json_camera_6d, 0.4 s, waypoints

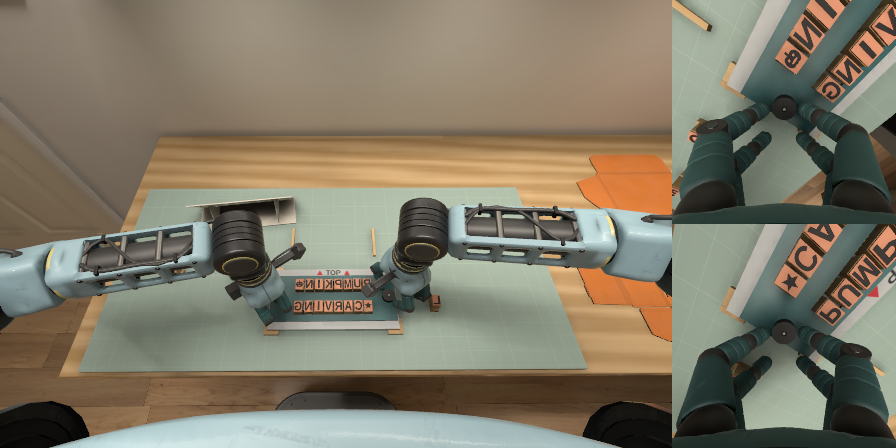R 118 126 615, 0 53 85, -58 -69 44, 28, tips 18 -22 131, 19 22 131, -19 22 131, -19 -22 131. L -129 145 602, 0 54 84, 58 69 -44, 28, tips 19 22 131, 19 -22 131, -19 -22 131, -19 22 131. Base. Head 0 57. Camera 1431, 0 -54 -84
{"right": {"position": [0.118, 0.126, 0.615], "rotation": [-0.818, 0.487, -0.307, -0.576, -0.691, 0.438], "gripper": 0.028, "thumb": [0.018, -0.022, 0.131], "index": [0.019, 0.022, 0.131], "middle": [-0.019, 0.022, 0.131], "ring": [-0.019, -0.022, 0.131]}, "left": {"position": [-0.129, 0.145, 0.602], "rotation": [0.817, -0.484, 0.312, 0.576, 0.688, -0.442], "gripper": 0.028, "thumb": [0.019, 0.022, 0.131], "index": [0.019, -0.022, 0.131], "middle": [-0.019, -0.022, 0.131], "ring": [-0.019, 0.022, 0.131]}, "base": [0.000, 0.000, 0.000], "head": [0.000, 1.001]}

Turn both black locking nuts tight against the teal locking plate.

{"right": {"position": [0.118, 0.127, 0.616], "rotation": [-0.809, 0.497, -0.314, -0.588, -0.683, 0.433], "gripper": 0.020, "thumb": [0.018, -0.018, 0.131], "index": [0.019, 0.017, 0.131], "middle": [-0.019, 0.017, 0.131], "ring": [-0.019, -0.017, 0.131]}, "left": {"position": [-0.128, 0.146, 0.603], "rotation": [0.808, -0.496, 0.317, 0.589, 0.681, -0.435], "gripper": 0.018, "thumb": [0.019, 0.016, 0.131], "index": [0.019, -0.017, 0.131], "middle": [-0.019, -0.016, 0.131], "ring": [-0.019, 0.017, 0.131]}, "base": [0.000, 0.000, 0.000], "head": [0.000, 1.001]}
